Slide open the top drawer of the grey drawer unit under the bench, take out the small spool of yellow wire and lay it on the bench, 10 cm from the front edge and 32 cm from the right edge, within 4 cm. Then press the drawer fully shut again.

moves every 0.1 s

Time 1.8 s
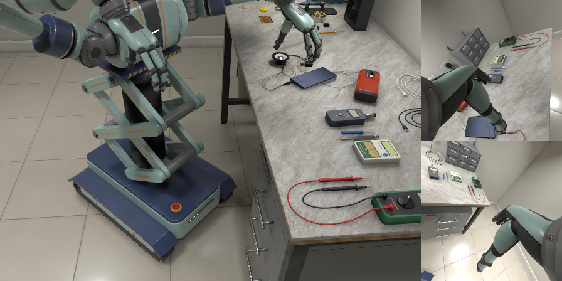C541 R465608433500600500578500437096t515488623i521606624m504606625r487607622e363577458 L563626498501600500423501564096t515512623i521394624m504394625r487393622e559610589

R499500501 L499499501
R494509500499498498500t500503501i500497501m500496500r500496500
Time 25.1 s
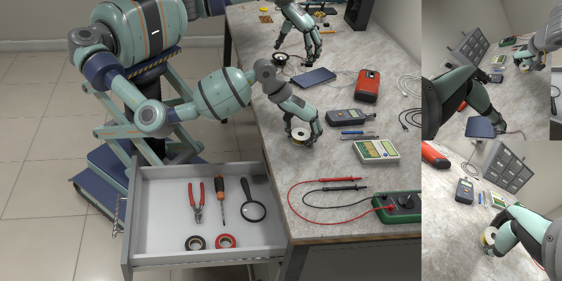C541 R565662448509600497594491466038t514520624i522573625m504573625r488567621e462652451 L563626498501600500423501564096t515512623i521394624m504394625r487393622e559610589

Rt500492501i500508500m500508500r500510500
Rt501490500i500511500m500510500r500516501
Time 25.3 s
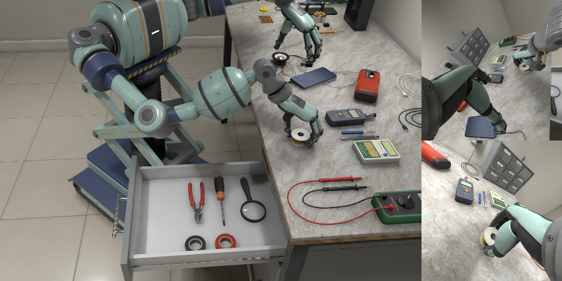C541 R565662448509600497594491466044t514517624i522576626m504576625r488571621e462652451 L563626498501600500423501564096t515512623i521394624m504394625r487393622e559610589

Rt501489500i499511500m500511500r500517501
hold
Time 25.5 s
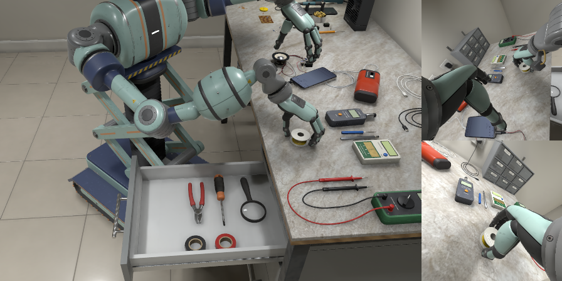C541 R565662448509600497594491466059t515510624i522584626m504583625r487583622e462652451 L563626498501600500423501564096t515512623i521394624m504394625r487393622e559610589

hold
Rt500499500i500501500
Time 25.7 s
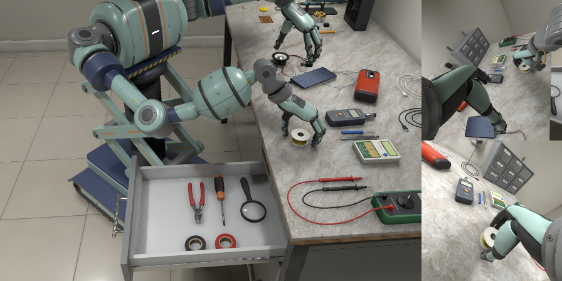C541 R565662448509600497594491466065t515506624i521587626m504587625r487587622e462652451 L563626498501600500423501564096t515512623i521394624m504394625r487393622e559610589

R498497501
R499488501
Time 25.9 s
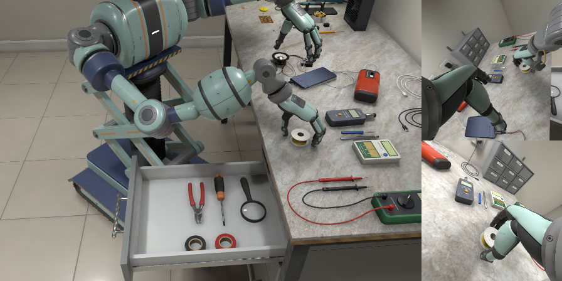C541 R565662448509600497594491466066t515506624i521587626m504587625r487588622e462652451 L563626498501600500423501564096t515512623i521394624m504394625r487393622e559610589

R498478501
R495468501
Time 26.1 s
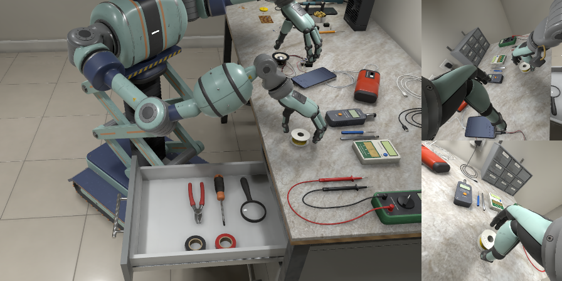C541 R565657448509600497594490466066t515506624i521587626m504587625r487588622e463649451 L563626498501600500423501564096t515512623i521394624m504394625r487393622e559610589

R487465500500499500500t500503500i500499500m500498500r500499500
R470475498499496497500t500506500i500496500m500495500r500496500
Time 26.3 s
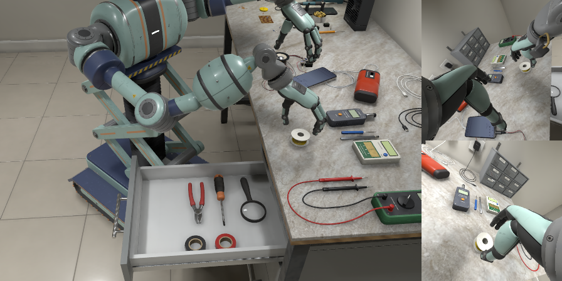C541 R562650448509600497594490467065t515507624i521587626m504587625r487588622e463646450 L563626498501600500423501564096t515512623i521394624m504394625r487393622e559610589

R455488496499494495500
R447498495499493494500t500505500i500496500m500495500r500496500
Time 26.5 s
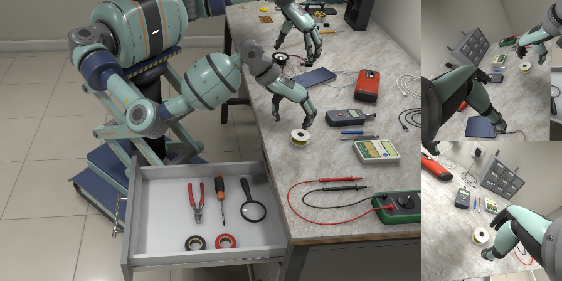C541 R553647447513599496595486471058t515511624i521584626m504583625r488585622e456649445 L563626498501600500423501564096t515512623i521394624m504394625r487393622e559610589

R446502496499493495500t500505500i500496500m500495500r500495500
R446507496499494496500i500495500m500495500r500495500
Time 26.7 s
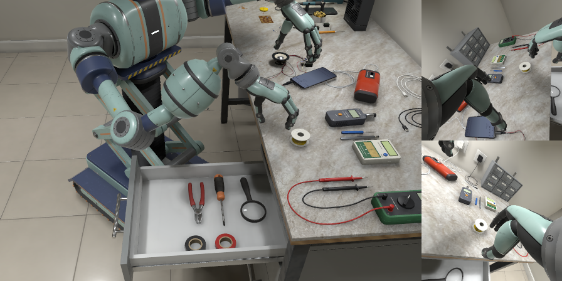C541 R542647446518598496595482476053t515513624i521582626m504580625r488582622e446655440 L563626498501600500423501564096t515512623i521394624m504394625r487393622e559610589

R447511495499494495500t500504500i500495500m500495500r500495500
R449517495500494494500t500504500i500495500m500495500r500495500
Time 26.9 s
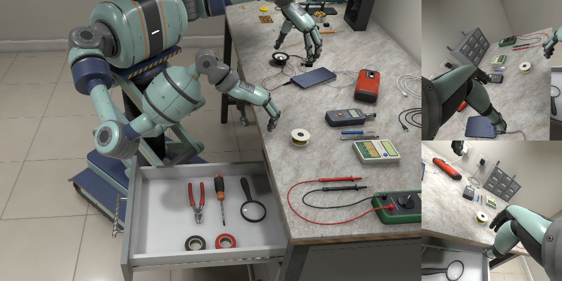C541 R531650445522597495596478481048t515516624i521579626m504577625r488579622e435661436 L563626498501600500423501564096t515512623i521394624m504394625r487393622e559610589

R450523495500494493500i500495500m500495500r500494500
R453528495500493491500t500504500i500495500m500495500r500494500
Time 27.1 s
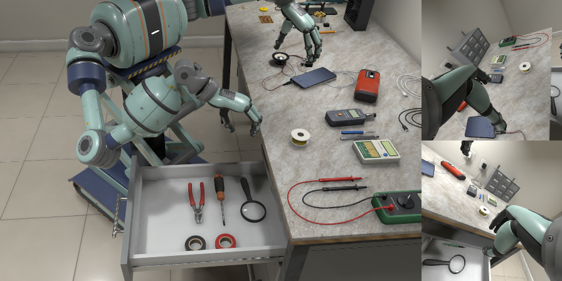C541 R521655444527596496595472485042t515518624i521576626m504574625r488576622e422667434 L563626498501600500423501564096t515512623i521394624m504394625r487393622e559610589

R455531495500493489500t500504500i500494500m500495500r500494500e428528505
R456533495500494490500i500494500m500495500r500494500
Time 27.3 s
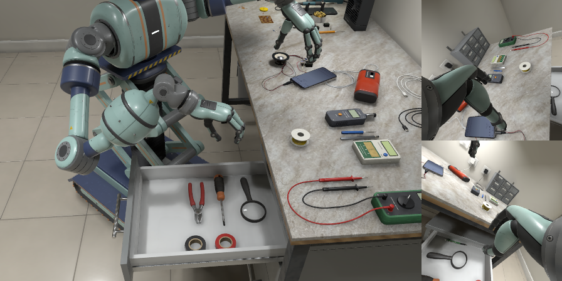C541 R511661442536593497593464490037t515520624i521573626m504571625r488572622e405673435 L563626498501600500423501564096t515512623i521394624m504394625r487393622e559610589

R457533496500495491500t500504500i500494500m500495500r500494500
R460532496500495491500t500504500i500494500m500495500r500494500e432502515
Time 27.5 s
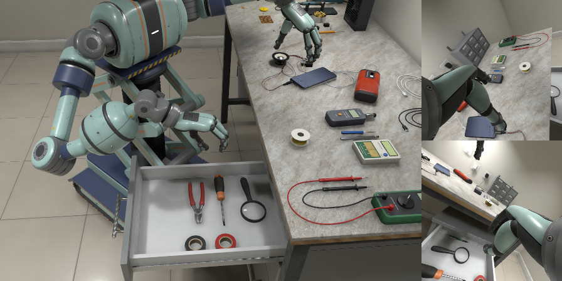C541 R502668441542591499590458494032t515522624i521569626m504568625r488568622e388676438 L563626498501600500423501564096t515512623i521394624m504394625r487393622e559610589

R462531496500495492500t500504500i500494500m500495500r500494499e437492515
R464529496500496493500t500504500i500494500m500495500r500494499
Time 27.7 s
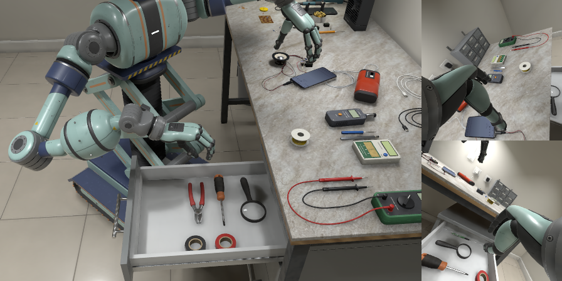C541 R495675440548588500588452498026t515524624i521565626m504565625r488565622e372673441 L563626498501600500423501564096t515512623i521394624m504394625r487393622e559610589

R465528497500496493500t500504500i500494500m500495500r500494500
R466527498500496493500t500504500i500494500m500495500e462485516
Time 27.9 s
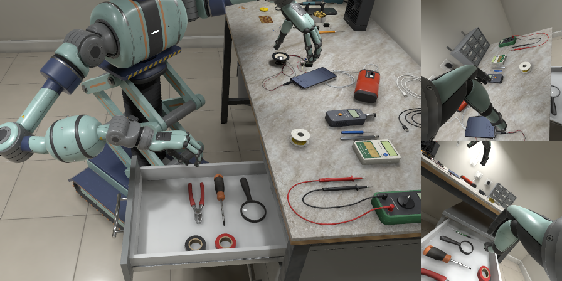C541 R488680440553585502585447501020t515527624i521561626m504562625r488561621e361669445 L563626498501600500423501564096t515512623i521394624m504394625r487393622e559610589

R467525497500496493500t500505500i500495500m500495500r500496500e470491517
R468524497500496493500t499505500m500496500e479515526
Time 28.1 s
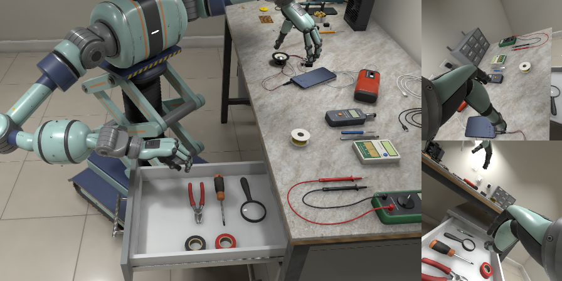C541 R481686439557582503582443503014t516529624i521558626m504559625r488558622e352665449 L563626498501600500423501564096t515512623i521394624m504394625r487393622e559610589

R466524497500496494500t499505500e486537537
R459524497500497495500t500505500
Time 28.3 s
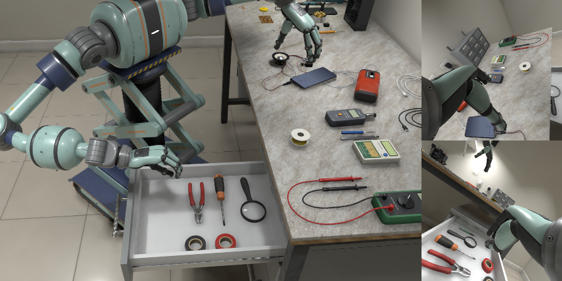C541 R475691438561579504579439505010t515532624i521557626m504557625r488557622e348673458 L563626498501600500423501564096t515512623i521394624m504394625r487393622e559610589

R453521497500498496500t500505500
R450518498t500504499i500497499m500499499
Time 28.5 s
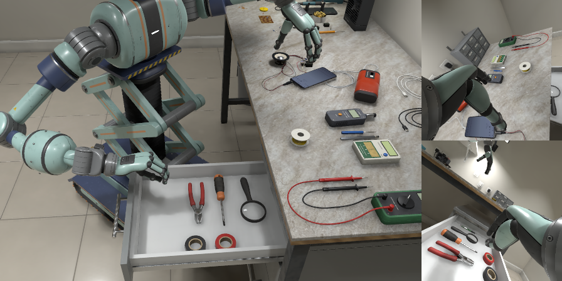C541 R465695436564577505577436506006t515535624i521556626m504556625r488557621e344680470 L563626498501600500423501564096t515512623i521394624m504394625r487393622e559610589

R449515498501499499500t500502500i500500499m501500500
R449512498m501500500
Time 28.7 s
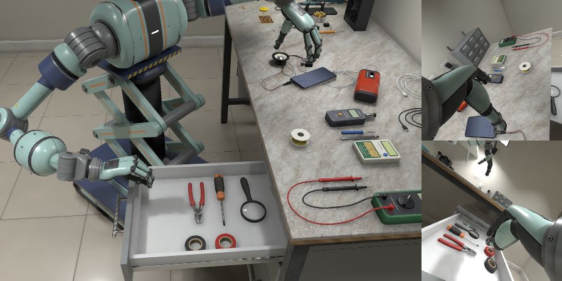C541 R456698436564576505576436506004t515537624i521555625m504556625r488557621e341684481 L563626498501600500423501564096t515512623i521394624m504394625r487393622e559610589

R449511498i500502500m500501500e491502524
R449510498e492499520
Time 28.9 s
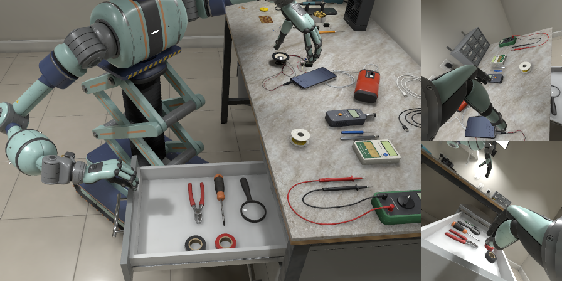C541 R445700435565576505576435506004t515537624i521556625m505556625r488557621e338684488 L563626498501600500423501564096t515512623i521394624m504394625r487393622e559610589

R451514498e496501517
R457524498501499499500e501505513
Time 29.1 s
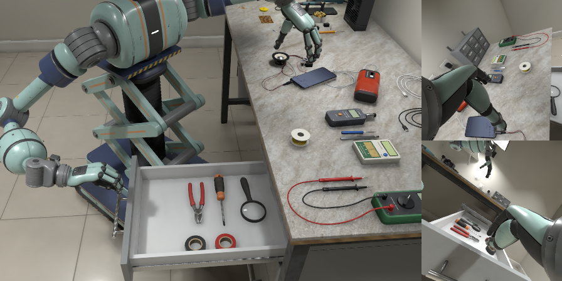C541 R432703433565576505576435506005t515537624i521556625m504557625r488557621e336684494 L563626498501600500423501564096t515512623i521394624m504394625r487393622e559610589

R469534500e506510507 L499500501
R488541501500499499500e512515499
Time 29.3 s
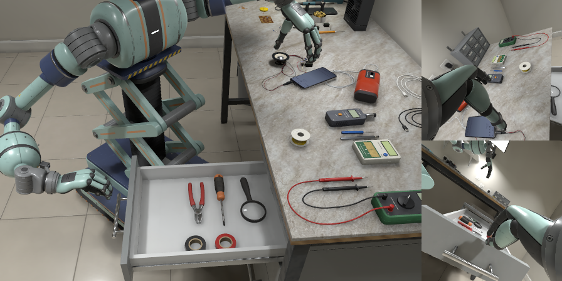C541 R425711433566575505575434506005t515537624i521556625m504557625r488557621e337686498 L563626498501600500423501564096t515512623i521394624m504394625r487393622e559610589

R506539503500499499500e516517493
R518526503
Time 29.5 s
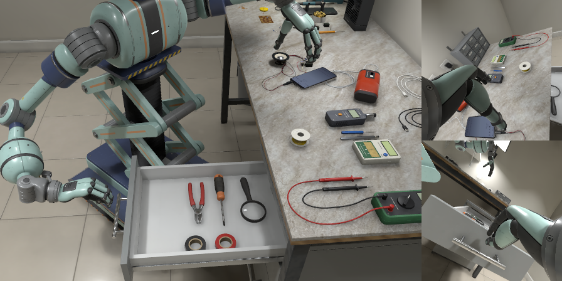C541 R425717433567574505574433506005t515537624i521556625m504557625r488557621e340690498 L563626498501600500423501564096t515512623i521394624m504394625r487393622e559610589

R519513503
R511504502
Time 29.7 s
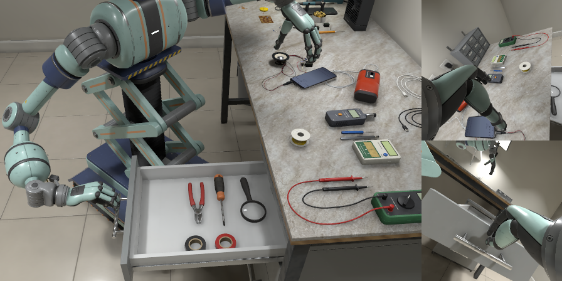C541 R430723433567574506574433507005t515537624i521556625m504557625r488557621e342692497 L563626498501600500423501564096t515512623i521394624m504394625r487393622e559610589

hold
hold
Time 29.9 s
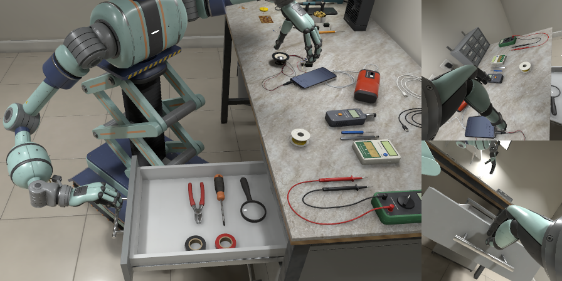C541 R431723434566574506574433507005t515537624i521556625m504557625r488557621e342692497 L563626498501600500423501564096t515512623i521394624m504394625r487393622e559610589

hold
R506500501
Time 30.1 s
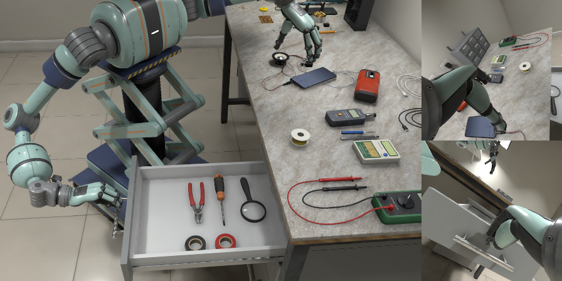C541 R431723434566575506574433507005t515537624i521556625m504557625r488557621e342692497 L563626498501600500423501564096t515512623i521394624m504394625r487393622e559610589

R514500502
R522499503
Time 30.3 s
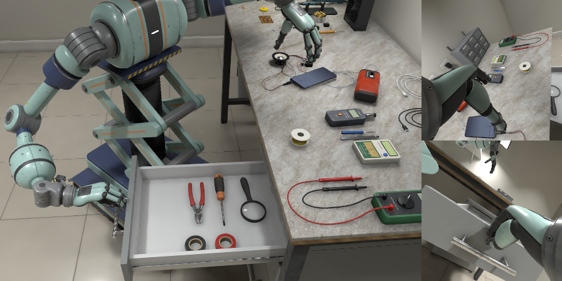C541 R435723434567574506574433507003t515537624i521556625m504553623r488557621e343693496 L563626498501600500423501564096t515512623i521394624m504394625r487393622e559610589

R528499504m500501501
R536501505
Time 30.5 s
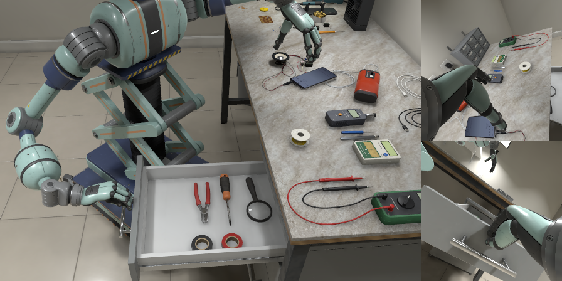C541 R441723435567574506574433506003t515537624i521556625m504552623r488557621e345694495 L563626498501600500423501564096t515512623i521394624m504394625r487393622e559610589

R541501505m500505503e517508478
R547501505m500506503e520509474
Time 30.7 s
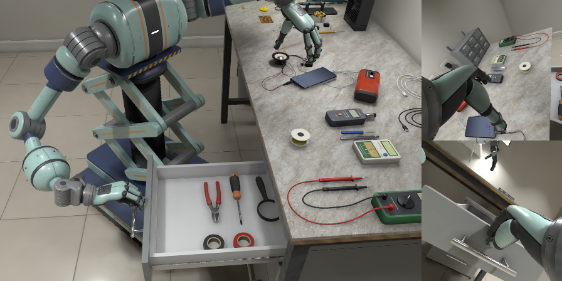C541 R450723435567574506574433506003t515537624i521556625m504553624r488557621e348696492 L563626498501600500423501564096t515512623i521394624m504394625r487393622e559610589

R551500506m500506503
R553500506m499507503
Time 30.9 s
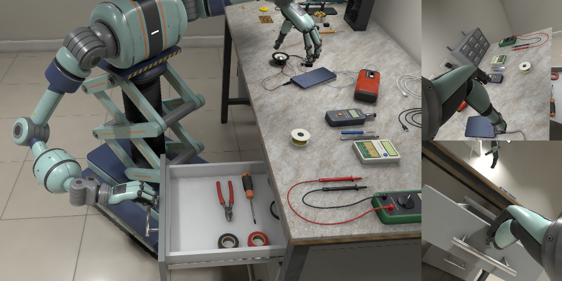C541 R462723436567574506574433506003t515537624i521556625m504554625r488557621e352698487 L563626498501600500423501564096t515512623i521394624m504394625r487393622e559610589

R553500506m499507503
R553500506m499507503
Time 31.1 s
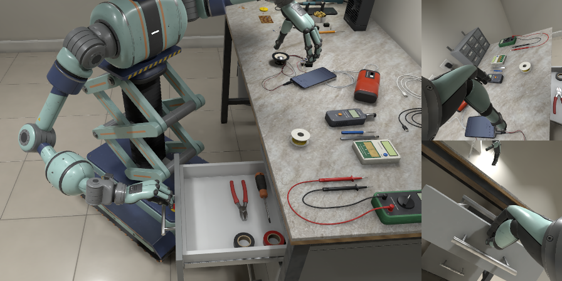C541 R473723438567574506574433506004t515537624i521556625m504555625r488557621e358700483 L563626498501600500423501564096t515512623i521394624m504394625r487393622e559610589

R553500505m500507502
R552500505
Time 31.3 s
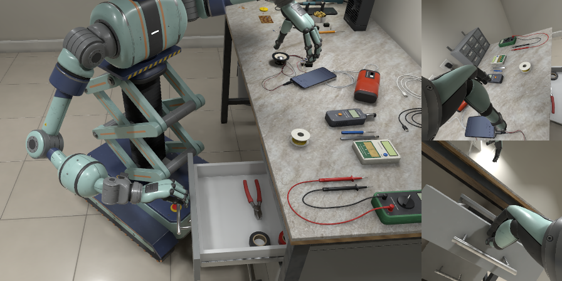C541 R485723439567574506574433506004t515537624i521556625m504556626r488557621e365703479 L563626498501600500423501564096t515512623i521394624m504394625r487393622e559610589

R552500505
R552499506
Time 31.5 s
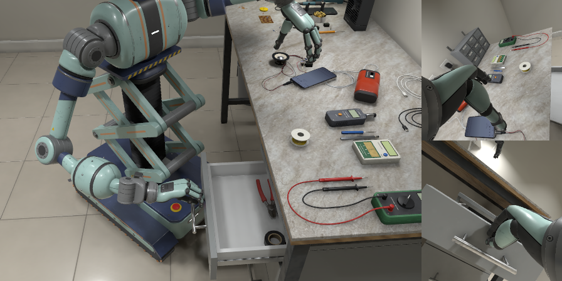C541 R496723440567574506574433506005t515537624i521556625m504557625r488557621e373705475 L563626498501600500423501564096t515512623i521394624m504394625r487393622e559610589

R552500506
R552500506
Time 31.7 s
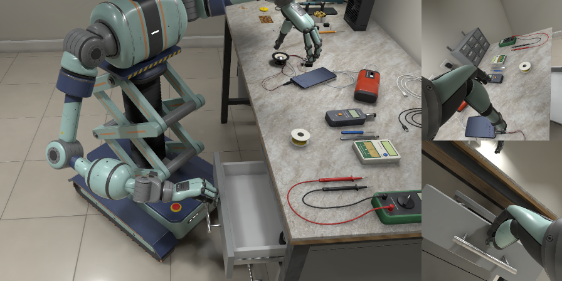C541 R507723441567574506574433506005t515537624i521556625m504557626r488557621e382707472 L563626498501600500423501564096t515512623i521394624m504394625r487393622e559610589

R552500506
R551500505
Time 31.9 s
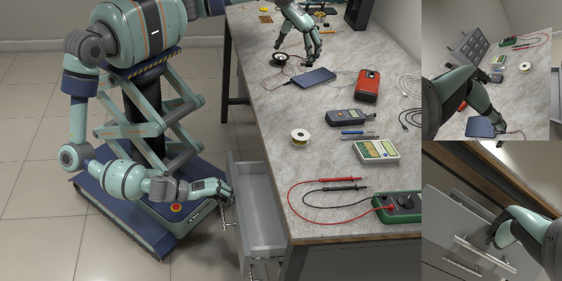C541 R519723442567574506574433506005t515537624i521556625m504558626r488557621e392708471 L563626498501600500423501564096t515512623i521394624m504394625r487393622e559610589

R549500505m499503501
R543500505
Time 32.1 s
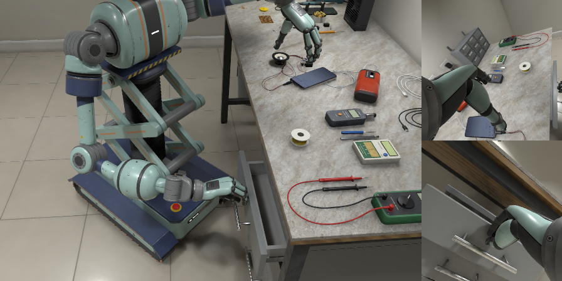C541 R529723443567574506574433506005t515537624i521556625m504558626r488557621e402708470 L563626498501600500423501564096t515512623i521394624m504394625r487393622e559610589

R537500505
R531499503m500502501
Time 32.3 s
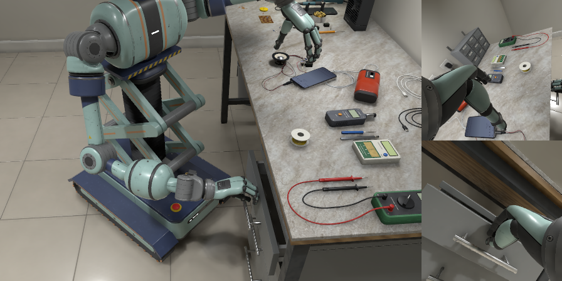C541 R537723443567574506574433506005t515537624i521556625m503558626r488557621e410708470 L563626498501600500423501564096t515512623i521394624m504394625r487393622e559610589

R525499503m500502501
R518499502499500500500
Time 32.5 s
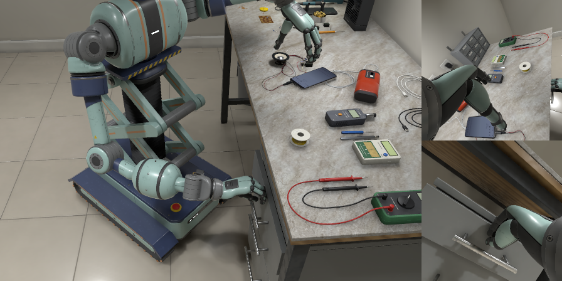C541 R542723444567574506574433506005t515537624i521556625m504558626r488557621e415707470 L563626498501600500423501564096t515512623i521394624m504394625r487393622e559610589

R513499502m500502501
R508499501m500499500
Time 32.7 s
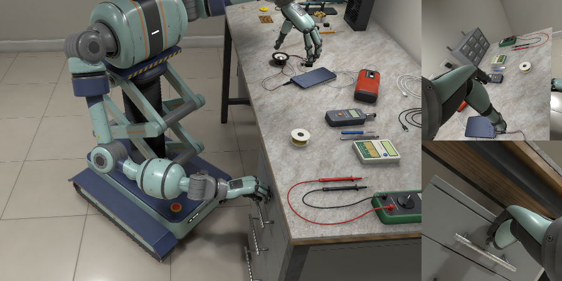C541 R544724444567574506574433507006t515537624i521556625m504559627r488557621e419707470 L563626498501600500423501564096t515512623i521394624m504394625r487393622e559610589

R505499501m500497499
hold
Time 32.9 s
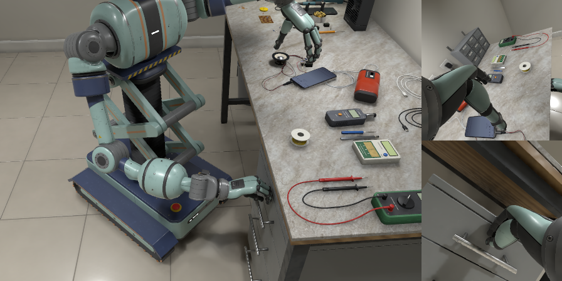C541 R546723444567574506574433507004t515537624i521556625m504555625r488557621e420706470 L563626498501600500423501564096t515512623i521394624m504394625r487393622e559610589

hold
Rm500501500
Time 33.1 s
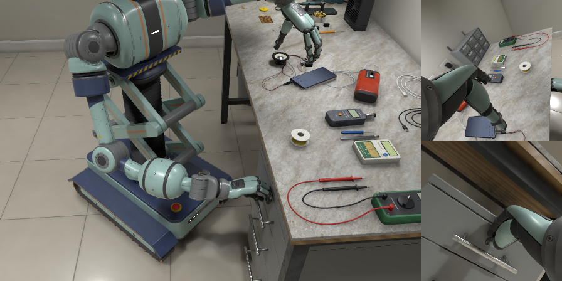C541 R546724444567574506574433507004t515537624i521556625m504555625r488557621e420706470 L563626498501600500423501564096t515512623i521394624m504394625r487393622e559610589

hold
R497498501m501502500
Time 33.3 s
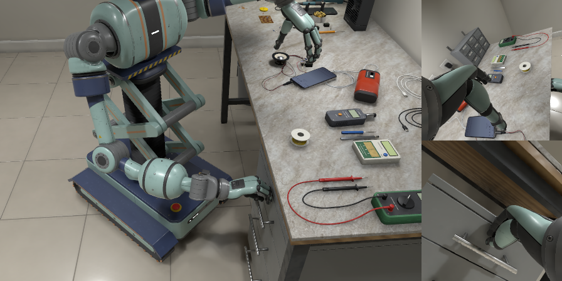C541 R546724444567574506574433507004t515537624i521556625m504555625r488557621e420706470 L563626498501600500423501564096t515512623i521394624m504394625r487393622e559610589

R486496500
R472493498t500498500i500502501m500503501r500502500
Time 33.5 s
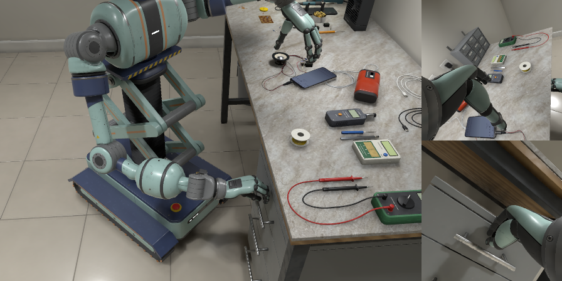C541 R542723444567574506574433507005t515537624i521557625m505557625r488557621e418707470 L563626498501600500423501564096t515512623i521394624m504394625r487393622e559610589

R461488497t500495500i500506500m500506500r500506500
R456485496t500491500i500509500m500509500r500509500
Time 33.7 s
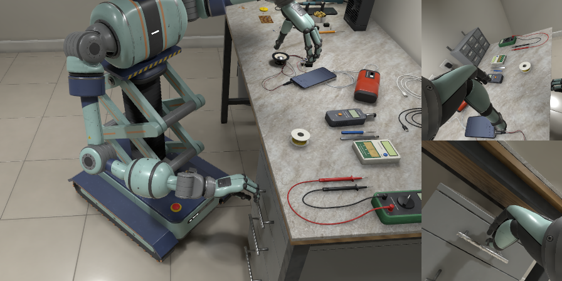C541 R533720443567574506574433507011t515534624i521560625m504560625r488561621e410708469 L563626498501600500423501564096t515512623i521394624m504394625r487393622e559610589

R456483497t500489500i500510500m500510500r500510500 L499499501
R459482497t500488500i500511500m500511500r500511500
